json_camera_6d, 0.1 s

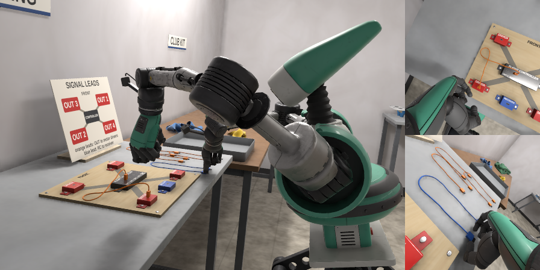R 11 137 1511, -10 98 19, 0 -19 98, 14, tips 18 26 106, 17 68 108, 7 43 74, -10 40 66, -21 39 59. L -128 51 1112, 34 60 72, 58 -74 34, 11, tips 17 -28 106, 18 -66 108, 6 -43 74, -10 -40 66, -21 -39 60. Base. Camera 419, 8 -98 -19
{"right": {"position": [0.011, 0.137, 1.511], "rotation": [-0.995, -0.094, -0.020, -0.001, -0.190, 0.982], "gripper": 0.014, "thumb": [0.018, 0.026, 0.106], "index": [0.017, 0.068, 0.108], "middle": [0.007, 0.043, 0.074], "ring": [-0.010, 0.040, 0.066], "little": [-0.021, 0.039, 0.059]}, "left": {"position": [-0.128, 0.051, 1.112], "rotation": [-0.740, -0.302, 0.601, 0.578, -0.742, 0.338], "gripper": 0.011, "thumb": [0.017, -0.028, 0.106], "index": [0.018, -0.066, 0.108], "middle": [0.006, -0.043, 0.074], "ring": [-0.010, -0.040, 0.066], "little": [-0.021, -0.039, 0.060]}, "base": [0.000, 0.000, 0.000]}

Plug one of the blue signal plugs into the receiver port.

{"right": {"position": [0.011, 0.147, 1.512], "rotation": [-0.995, -0.092, -0.028, -0.010, -0.191, 0.982], "gripper": 0.014, "thumb": [0.018, 0.026, 0.106], "index": [0.017, 0.068, 0.107], "middle": [0.007, 0.043, 0.074], "ring": [-0.010, 0.040, 0.066], "little": [-0.021, 0.039, 0.059]}, "left": {"position": [-0.128, 0.051, 1.112], "rotation": [-0.740, -0.302, 0.601, 0.578, -0.743, 0.338], "gripper": 0.011, "thumb": [0.017, -0.028, 0.106], "index": [0.018, -0.066, 0.108], "middle": [0.006, -0.043, 0.075], "ring": [-0.010, -0.040, 0.067], "little": [-0.021, -0.039, 0.060]}, "base": [0.000, 0.000, 0.000]}
